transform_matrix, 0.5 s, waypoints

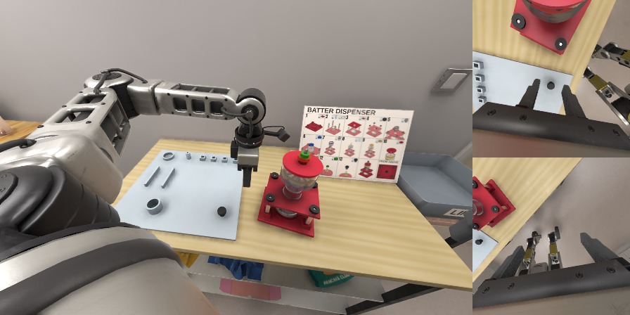R 365 -172 330, 0 0 -100, 0 -100 0, 110. L 379 232 198, 1 0 -100, -84 -54 0, 44. Base. Head 39 39. Camera 107 54 531, 60 49 -63, 63 -78 0
right matrix: 1.000 0.000 0.000 0.365 0.000 -1.000 0.002 -0.172 0.000 -0.002 -1.000 0.330; gripper: 0.110
left matrix: 0.545 -0.839 0.005 0.379 -0.839 -0.545 -0.001 0.232 0.004 -0.004 -1.000 0.198; gripper: 0.044
base: 0.000 0.000 0.000
head: 0.678 0.682

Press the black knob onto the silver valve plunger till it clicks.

right matrix: 1.000 0.000 0.000 0.365 0.000 -1.000 0.001 -0.172 0.000 -0.001 -1.000 0.330
left matrix: 0.544 -0.839 0.004 0.320 -0.839 -0.544 -0.001 0.291 0.003 -0.003 -1.000 0.064
